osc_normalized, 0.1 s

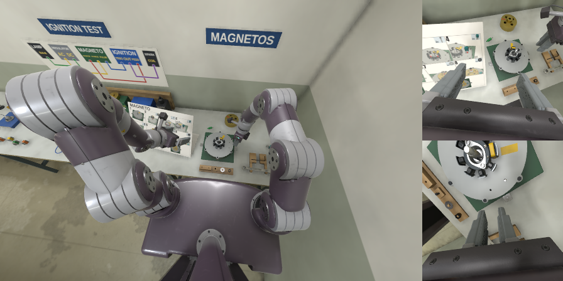R 443 -98 931, -8 10 -99, 91 -40 -12, 22. L 348 201 1115, 61 -31 -73, -46 -89 0, 94. Base. Camera 8 9 1687, 49 6 -87, 11 -99 0

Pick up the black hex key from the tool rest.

[-0.041, -0.153, -0.016, 0.079, -0.004, 0.072, 0.53, 0.003, -0.003, 0.000, 0.000, 0.000, 0.000, -1.00, 0.000, 0.000, 0.000]
